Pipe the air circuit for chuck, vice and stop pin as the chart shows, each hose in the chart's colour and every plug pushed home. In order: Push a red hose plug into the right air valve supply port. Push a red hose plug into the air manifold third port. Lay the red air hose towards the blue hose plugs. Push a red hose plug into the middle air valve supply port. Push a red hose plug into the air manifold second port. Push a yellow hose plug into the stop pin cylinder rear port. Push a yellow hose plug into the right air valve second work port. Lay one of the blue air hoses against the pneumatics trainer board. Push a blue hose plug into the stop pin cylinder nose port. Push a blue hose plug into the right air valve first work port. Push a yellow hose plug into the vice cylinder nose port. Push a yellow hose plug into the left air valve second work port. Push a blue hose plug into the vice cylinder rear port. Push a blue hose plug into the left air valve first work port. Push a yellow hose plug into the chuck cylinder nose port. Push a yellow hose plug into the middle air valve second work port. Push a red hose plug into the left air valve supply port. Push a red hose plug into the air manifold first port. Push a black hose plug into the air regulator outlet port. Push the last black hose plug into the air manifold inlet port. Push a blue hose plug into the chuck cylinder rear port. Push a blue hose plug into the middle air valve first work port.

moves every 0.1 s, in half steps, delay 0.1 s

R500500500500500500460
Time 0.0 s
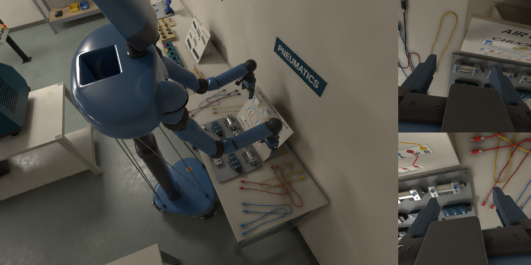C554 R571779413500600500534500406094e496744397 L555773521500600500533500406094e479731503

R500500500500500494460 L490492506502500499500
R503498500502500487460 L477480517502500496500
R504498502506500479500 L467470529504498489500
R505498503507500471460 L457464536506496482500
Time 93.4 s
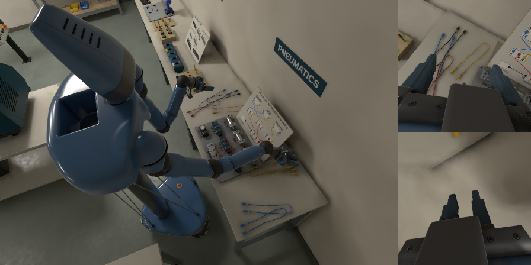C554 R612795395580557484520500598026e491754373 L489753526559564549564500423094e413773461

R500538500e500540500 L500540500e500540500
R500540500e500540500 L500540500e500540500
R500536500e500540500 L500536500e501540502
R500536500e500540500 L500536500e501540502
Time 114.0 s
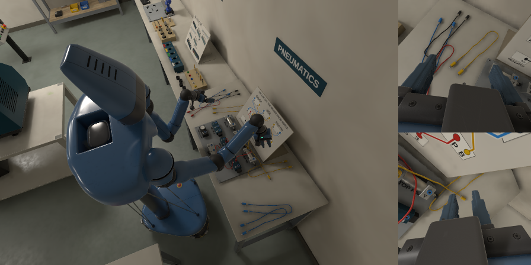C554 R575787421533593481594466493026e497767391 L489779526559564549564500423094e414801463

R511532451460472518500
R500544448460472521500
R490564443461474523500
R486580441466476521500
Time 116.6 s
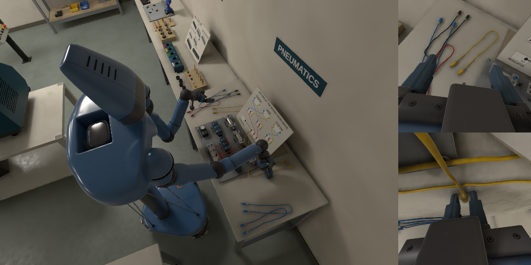C554 R578829390523582447592500540012e495775382 L489779526559564549564500423094e414801463

hold
hold
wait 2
R497484500503502497500
R494466500507504496500
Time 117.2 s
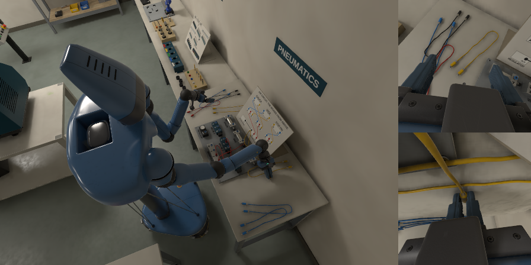C554 R578828390523582448592499539011e494775382 L489779526559564549564500423094e414801463

R490456503513506491500
R482454507521510487500
R474460509527514485500
R468468512530518482500
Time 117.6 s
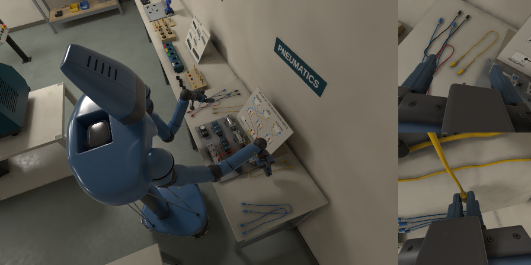C554 R574818391527587460594485531011e489781378 L489779526559564549564500423094e414801463

R464476513534520481500
R461480515540522482500
R458482515543522482500
R458482515543522482500
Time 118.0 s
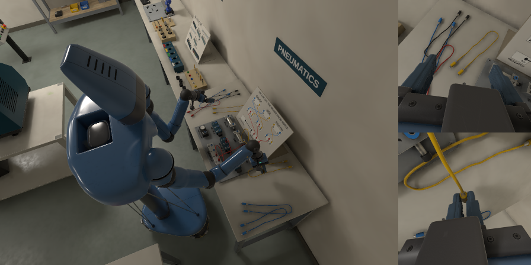C554 R565813395536592481593465508011e479790371 L489779526559564549564500423094e414801463

R456484516542524485500
R456484519544522486500
R456484519545522488500
R455484518546522489500
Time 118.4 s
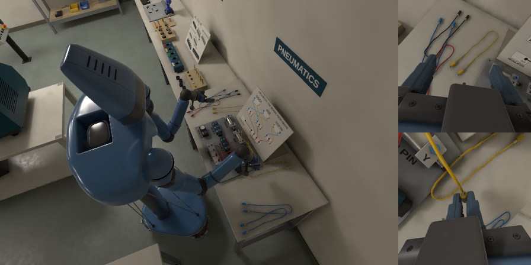C554 R555809399544589505588458478011e467796365 L489779526559564549564500423094e414801463

R455484518545522491500
R455484518546520492500
R455484518547520494500
R455484518549520495500
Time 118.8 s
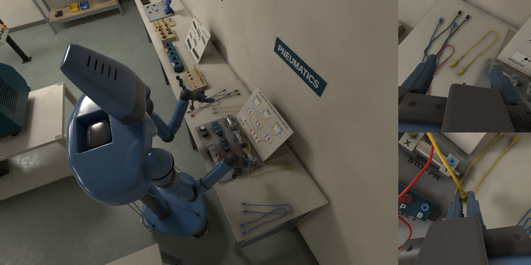C554 R545806402552580528579466450011e453801357 L489779526559564549564500423094e414801463

R456486519547518497500
R457488518548518498500
R456496516550516500500
R459508517547514499500
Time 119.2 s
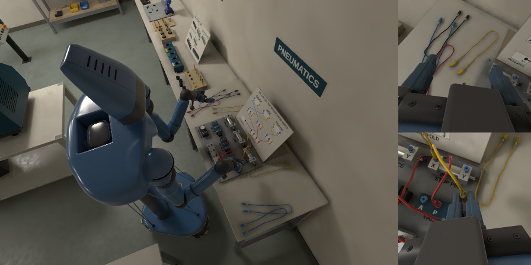C554 R535803406558566548571488430011e436802349 L489779526559564549564500423094e414801463

R472520511531510500500
R485526505516504500500
R494520502
R498508501503500500500
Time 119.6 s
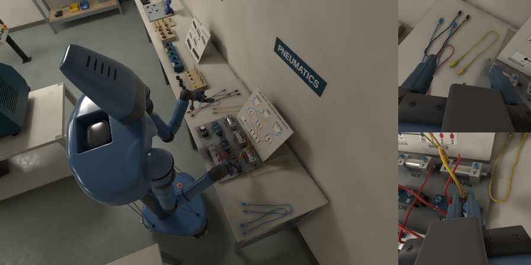C554 R531808408561557555567500426011e426801345 L489778526559564549564500423094e414801463

hold
hold
R500514500
R500528500
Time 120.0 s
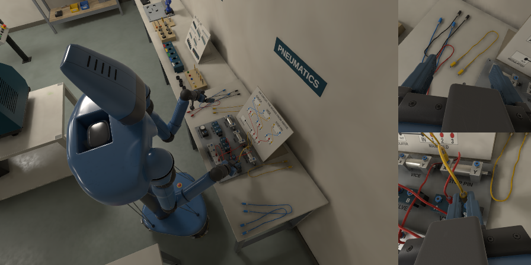C554 R531809408561557555567500426011e426801345 L489779526559564549564500423094e414801463

R500528500
R500520500
R500516500
R500516500
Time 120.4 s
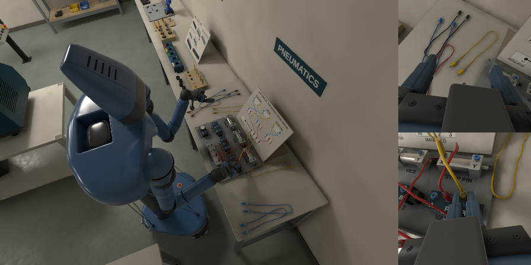C554 R531814408561557555567500426011e424801344 L489779526559564549564500423094e414801463

R499518498
R500524500
R500526500497500503500
R502530499
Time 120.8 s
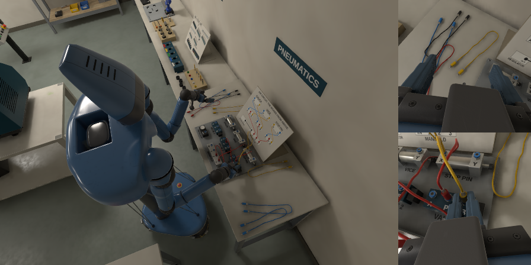C554 R531816408562555556567500426011e423801344 L489778526559564549564500423094e414800463

hold
hold
hold
R502512499497500505515
R502502499
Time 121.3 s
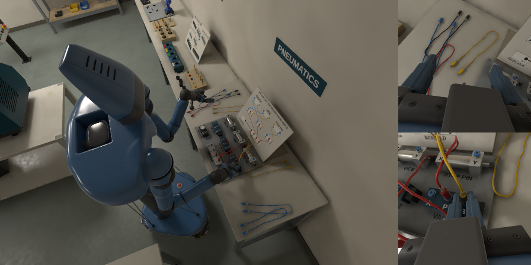C554 R531817408562555556567500426011e423801344 L489778526559564549564500423094e414801463

hold
hold
R499498498
R497496500
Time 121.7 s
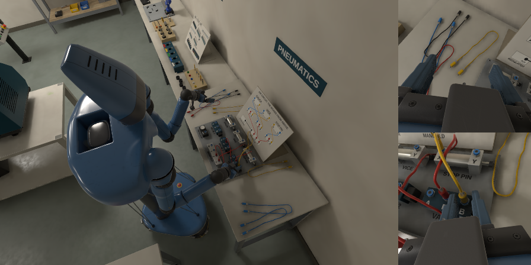C554 R531817408561557556567500426026e424801344 L490779526559564549564500423094e414801463

hold
hold
hold
R491488492
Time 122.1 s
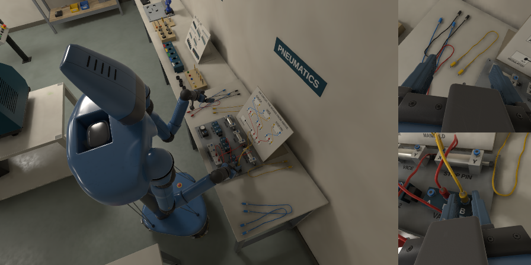C554 R531817408561557555567500426026e424801344 L489778526559564549564500423094e414801463

R480472483
R469460474
R466454469
R474462475
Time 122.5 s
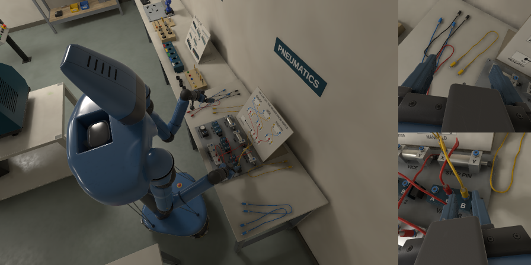C554 R526810403561557555567500426026e418800343 L489779526559564549564500423094e414801463

R484474485
R492488494
hold
R500498500
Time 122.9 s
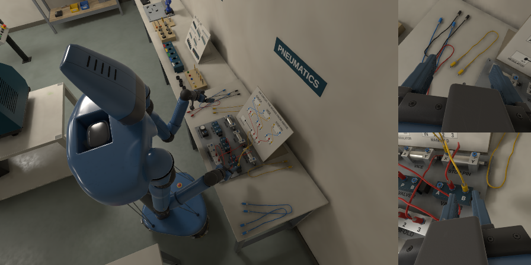C554 R522806401560557555567500426026e416799342 L489779526559564549564500423094e414801463

hold
hold
R500492500e500492500 L500492500e500492500
R500480500e500480500 L500478500e500478500
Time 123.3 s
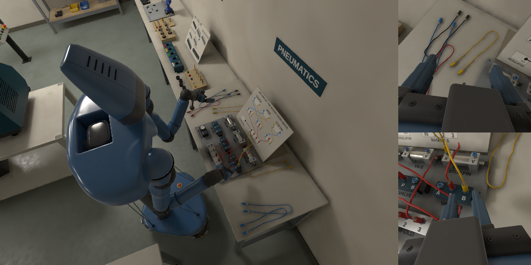C554 R522805400560557555567500426026e416799343 L489778526559564549564500423094e414800463

R500466500e502466499 L500464500e500466500
R500454500e503460500 L500454500e503460503
R500448500e506460500 L499448498e507456505
R500452500e504460502 L499452498e505458503
